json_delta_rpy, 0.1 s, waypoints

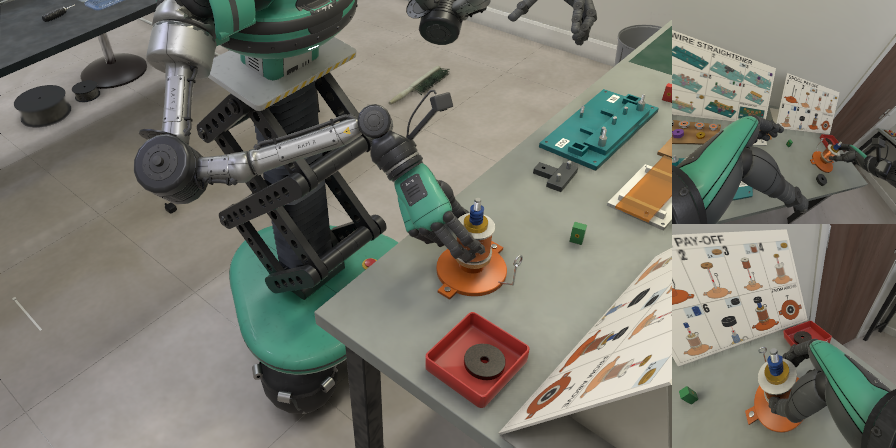R 587 -160 76, 44 44 -78, 70 -71 0, 45, tips 15 18 124, 24 78 125, 6 77 125, -10 43 56, -22 41 51. L 466 203 245, 6 -87 -49, -100 -5 -4, 96, tips 15 12 123, 21 -106 124, 4 -106 125, -13 -107 122, -28 -104 102. Camera 995 -793 779, -55 49 -67, 71 70 -7

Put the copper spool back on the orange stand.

{"right": {"position": {"x": -1.5, "y": 0.7, "z": 0.1}, "rotation": {"roll": 0.4, "pitch": -0.4, "yaw": -0.1}, "grip": 0.46, "thumb": {"thumb_x": 0.1, "thumb_y": -0.6, "thumb_z": 0.0}, "index": {"index_x": 0.2, "index_y": 0.3, "index_z": 0.1}, "middle": {"middle_x": 0.1, "middle_y": 0.3, "middle_z": -0.1}, "ring": {"ring_x": -0.3, "ring_y": -0.2, "ring_z": 0.0}, "little": {"little_x": 0.7, "little_y": -0.8, "little_z": 0.5}}, "left": {"position": {"x": -1.1, "y": 0.5, "z": 0.8}, "rotation": {"roll": 0.0, "pitch": -0.1, "yaw": 0.0}}}
